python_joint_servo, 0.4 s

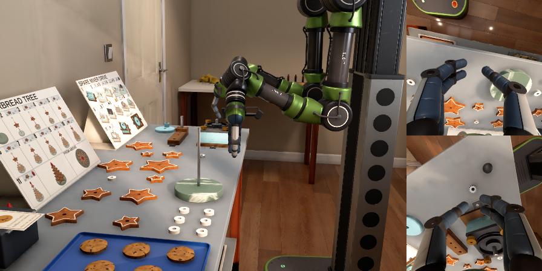R joints 3 -10 125 -16 -78 -158, 440 -266 932, 0 0 -100, -89 45 0, 19, tips 0 -19 146, 12 18 147, -12 18 146. L joints 6 -5 123 -42 -107 -113, 404 324 942, 0 0 -100, 1 100 0, 27, tips 0 22 146, 12 -21 146, -12 -21 146. Torso joints 678. Base. Camera 445 1555 1302, 4 -97 -25, -100 -5 1
right.servo_j([0.045, -0.177, 2.188, -0.271, -1.368, -2.755])
right.gripper.move(0.019)
right.move_thumb(0.000, -0.019, 0.146)
right.move_index(0.012, 0.018, 0.147)
right.move_middle(-0.012, 0.018, 0.146)
left.servo_j([0.100, -0.096, 2.141, -0.732, -1.860, -1.968])
left.gripper.move(0.027)
left.move_thumb(0.000, 0.022, 0.146)
left.move_index(0.012, -0.021, 0.146)
left.move_middle(-0.012, -0.021, 0.146)
torso.move(0.678)
base.move(0.000, 0.000, 0.000)

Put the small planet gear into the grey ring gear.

right.servo_j([0.078, -0.209, 2.114, -0.261, -1.255, -2.756])
right.gripper.move(0.020)
left.move_thumb(0.000, 0.023, 0.146)
left.move_index(0.012, -0.022, 0.147)
